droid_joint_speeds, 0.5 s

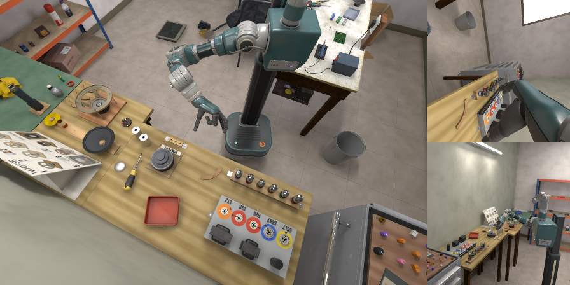R joints -2 68 24 118 105 -73 -83, 455 -300 215, 64 3 -77, -4 100 1, 96, tips 15 -12 123, 23 106 124, 6 106 125, -10 40 66, -21 39 60. Torso joints 646. Base. Camera 846 -263 891, -44 -2 -90, -7 100 1

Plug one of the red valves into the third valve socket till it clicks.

[0.00, 0.00, 0.00, 0.00, 0.00, 0.00, 0.00, 0.00, 0.000, 0.000, 0.000, 0.000, 0.000, 0.000, 0.000, 0.000, 0.000, 0.000, 0.000, 0.000, 0.000, 0.000, 0.000, 0.000, 0.144, 0.081, -0.137]
